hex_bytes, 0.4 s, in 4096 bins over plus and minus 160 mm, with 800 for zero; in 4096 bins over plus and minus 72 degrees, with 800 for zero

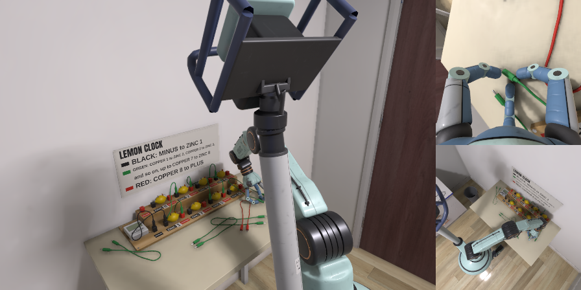R 186 688 1085, 41 85 -33, -65 52 54, 28, tips 0 -22 133, 18 13 134, -18 14 133. Base. Camera 697, -1 34 94, 100 4 0

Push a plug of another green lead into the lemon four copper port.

7F97D88577FE7D77C9C2480080080080E7EE7F37FA7D07F0800800800
